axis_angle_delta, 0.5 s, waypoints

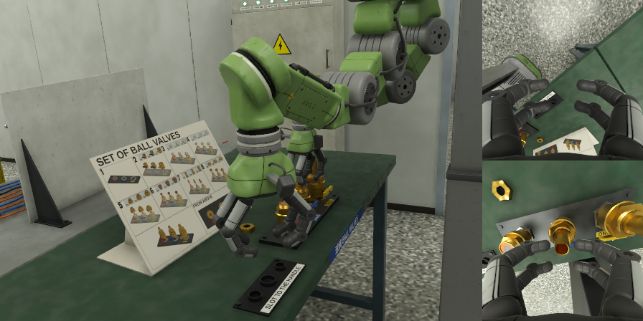R 283 102 112, 0 0 -100, -21 -98 0, 32, tips 18 -24 131, 18 23 131, -18 23 130, -18 -23 130. L 134 642 216, 0 0 -100, 67 74 0, 37, tips 19 27 130, 18 -26 131, -18 -26 130, -18 26 131. Base. Camera -140 1168 532, 48 -83 -29, -87 -48 -8

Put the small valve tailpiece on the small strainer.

right position: 2.3 -6.0 4.8; rotation: -0.83 0.55 -0.03 0.1; gripper: 3.1; thumb: 0.0 0.0 0.0; index: 0.0 0.0 0.0; middle: 0.0 0.0 0.0; ring: 0.0 0.1 0.0
left position: 0.0 0.0 0.0; thumb: 0.0 -0.1 0.0; index: 0.0 0.0 0.0; middle: 0.0 0.0 0.0; ring: 0.0 0.0 0.0
base: 0.0 0.0 0.0
